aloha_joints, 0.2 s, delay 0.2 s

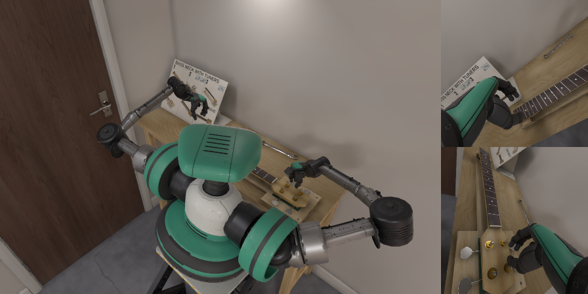R joints 124 45 -122 116 89 -35 20, 467 -50 957, 1 0 -100, 61 79 1, 17, tips 14 31 124, 24 63 125, 6 63 125, -10 40 65, -22 39 60. L joints 114 103 -86 114 88 -75 11, 417 464 1080, -1 0 -100, -100 1 1, 33, tips 15 -23 124, 23 -71 125, 6 -71 125, -10 -40 66, -21 -39 60. Torso joints 249. Base. Camera -370 -400 1890, 56 51 -65, 68 -73 0
[1.985, 1.795, -1.494, 1.987, 1.539, -1.305, 0.191, 0.35, 0.015, -0.023, 0.124, 0.023, -0.071, 0.125, 0.006, -0.071, 0.125, -0.010, -0.040, 0.066, -0.021, -0.039, 0.060, 2.157, 0.787, -2.137, 2.033, 1.551, -0.605, 0.348, 0.18, 0.014, 0.031, 0.124, 0.024, 0.063, 0.125, 0.006, 0.063, 0.125, -0.010, 0.040, 0.065, -0.022, 0.039, 0.060, 0.249, 0.000, 0.000, 0.000]

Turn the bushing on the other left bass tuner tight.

[1.983, 1.795, -1.497, 1.986, 1.538, -1.302, 0.191, 0.35, 0.015, -0.022, 0.124, 0.024, -0.071, 0.125, 0.006, -0.071, 0.125, -0.010, -0.040, 0.066, -0.021, -0.039, 0.060, 1.864, 0.813, -1.835, 1.769, 2.113, -0.899, -0.789, 0.18, 0.014, 0.031, 0.124, 0.024, 0.063, 0.125, 0.006, 0.063, 0.125, -0.010, 0.040, 0.065, -0.022, 0.039, 0.060, 0.250, 0.000, 0.000, 0.000]
